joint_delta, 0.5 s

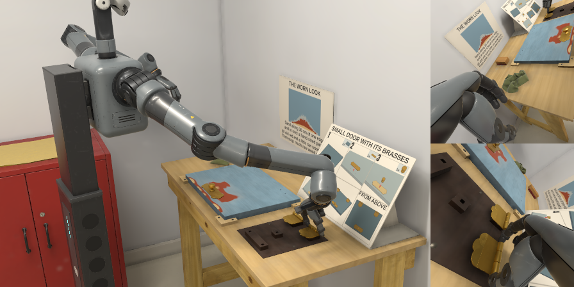R joints 19 61 -13 45 108 -77 -118, 473 -591 31, 24 -5 -97, 26 97 2, 34, tips 14 12 123, 27 81 125, 6 44 70, -13 40 62. L joints 56 118 -89 109 -28 43 102, 429 392 246, -6 -5 -100, -69 73 0, 41, tips 17 -18 123, 26 -75 125, 6 -75 125, -15 -75 121. Torso joints 774. Camera -452 -1630 803, 46 83 -33, 86 -50 -5

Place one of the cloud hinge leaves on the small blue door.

R487523486530527508514485t505527495i498473494m500500495r500501495 L500501500500501500499499t500500500i500500500m500500500r500500500
